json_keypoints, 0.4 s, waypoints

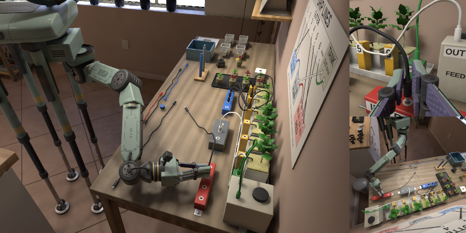R 735 -591 75, 100 3 -4, 3 -100 2, 10. Base. Camera 610 -1104 724, 4 78 -63, 100 -6 -1
{"arm": {"points": [615.1, -595.0, 80.7, 734.4, -576.3, 75.1, 735.3, -606.6, 75.6]}, "base": [0.0, 0.0, 0.000]}

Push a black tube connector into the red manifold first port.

{"arm": {"points": [615.2, -595.0, 66.9, 734.7, -581.5, 61.4, 735.3, -601.5, 61.7]}, "base": [0.0, 0.2, 0.000]}
